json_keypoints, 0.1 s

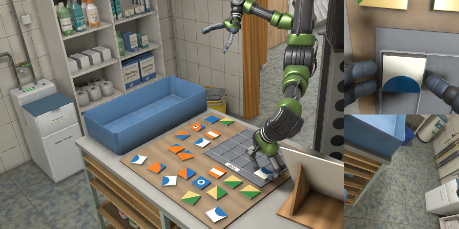R 446 -161 228, 73 46 -50, 68 -45 58, 126, tips 0 -75 146, 12 74 147, -12 74 147. L 241 644 30, 2 -1 -100, 72 -69 2, 53, tips 0 35 134, 12 -35 136, -12 -35 136. Base. Camera 306 1659 815, 19 -86 -48, -98 -16 -10
{"right": {"points": [358.2, -216.7, 288.3, 395.8, -128.4, 185.8, 495.6, -194.1, 269.8], "thumb": [0.0, -74.9, 145.6], "index": [11.5, 73.8, 146.7], "middle": [-11.5, 73.8, 146.7]}, "left": {"points": [239.1, 645.6, 149.7, 267.8, 619.0, 30.5, 214.8, 669.4, 29.0], "thumb": [0.0, 35.4, 134.0], "index": [11.5, -34.9, 135.8], "middle": [-11.5, -34.9, 135.7]}, "base": [0.0, 0.0, 0.000]}

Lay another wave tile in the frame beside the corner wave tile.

{"right": {"points": [358.1, -216.8, 288.2, 395.8, -128.3, 185.7, 495.5, -194.1, 269.8], "thumb": [0.0, -74.8, 145.6], "index": [11.5, 73.6, 146.8], "middle": [-11.5, 73.6, 146.8]}, "left": {"points": [258.3, 645.8, 168.2, 287.7, 619.2, 47.8, 237.9, 684.1, 49.1], "thumb": [0.0, 40.0, 139.1], "index": [11.5, -38.5, 139.7], "middle": [-11.5, -38.5, 139.6]}}
